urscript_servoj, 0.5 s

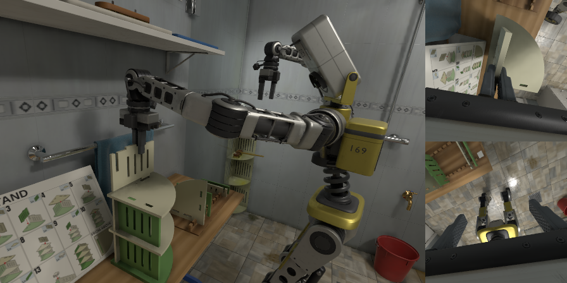R joints 147 24 -110 95 -39 94 -117, 348 -77 520, 0 0 -100, 0 -100 0, 110. L joints 108 65 -96 60 91 -103 -83, 468 527 359, 0 0 -100, -98 -21 -1, 7. Torso joints 447. Base. Camera -108 928 602, 57 -77 -28, -79 -61 8
servoj([2.5637, 0.4225, -1.9117, 1.6528, -0.6835, 1.6485, -2.0378]) # right
rq_move(0) # right
servoj([1.8831, 1.1296, -1.6729, 1.0489, 1.5915, -1.7890, -1.4448]) # left
rq_move(238) # left
set_torso([0.447])
set_base([0.000, 0.000, 0.0000])

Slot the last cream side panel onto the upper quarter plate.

servoj([1.8520, 1.1485, -1.6715, 1.0828, 1.5911, -1.7505, -1.4290]) # left
rq_move(255) # left
